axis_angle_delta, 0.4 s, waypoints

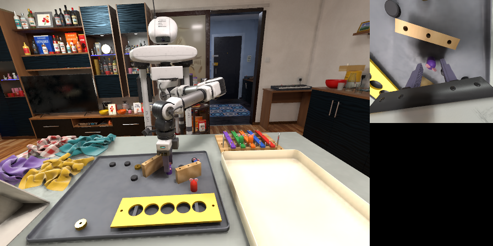R 751 -91 42, 0 0 -100, -94 35 0, 44. Base. Camera 1324 -146 411, -92 21 -33, 23 97 -4

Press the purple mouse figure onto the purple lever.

position: 0.0 0.0 -1.0; rotation: -0.67 -0.56 -0.50 0.1
